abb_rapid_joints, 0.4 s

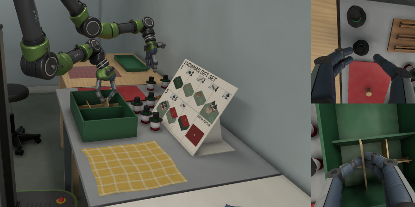R joints -60 8 88 -41 -86 -140, 367 74 77, 0 -42 -91, -98 -18 8, 0, tips 0 -8 145, 12 7 147, -12 7 146. L joints 28 31 65 41 -98 76, 632 426 132, 14 3 -99, 21 -98 0, 45, tips 0 32 146, 12 -30 147, -12 -30 147. Torso joints 697. Base. Camera 324 -1352 636, 18 91 -37, 98 -16 8
T_ROB_R: MoveAbsJ [-60.2,7.6,87.6,-40.8,-86.0,-140.3], vmax, fine, tool0;
T_ROB_R: g_MoveTo 0.0;
T_ROB_R: Set_thumb [0.0,-8.4,144.5];
T_ROB_R: Set_index [11.5,7.0,146.6];
T_ROB_R: Set_middle [-11.5,7.5,146.3];
T_ROB_L: MoveAbsJ [27.9,31.1,64.6,41.0,-98.5,76.5], vmax, fine, tool0;
T_ROB_L: g_MoveTo 44.5;
T_ROB_L: Set_thumb [0.0,31.7,145.7];
T_ROB_L: Set_index [11.5,-29.9,146.9];
T_ROB_L: Set_middle [-11.5,-29.9,146.9];
Set_torso [697.3];
Set_base [0.0,0.0,0.0];

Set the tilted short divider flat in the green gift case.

T_ROB_R: MoveAbsJ [-54.9,1.9,100.2,-31.1,-82.0,-142.3], vmax, fine, tool0;
T_ROB_R: Set_thumb [0.0,9.0,135.6];
T_ROB_R: Set_index [11.5,-7.2,140.0];
T_ROB_R: Set_middle [-11.5,-4.8,140.1];
T_ROB_L: MoveAbsJ [27.8,31.1,64.7,41.0,-98.5,76.5], vmax, fine, tool0;
T_ROB_L: g_MoveTo 44.7;
T_ROB_L: Set_thumb [0.0,31.7,145.9];
T_ROB_L: Set_index [11.5,-30.3,147.2];
T_ROB_L: Set_middle [-11.5,-30.3,147.2];
Set_base [-0.2,0.1,0.0];
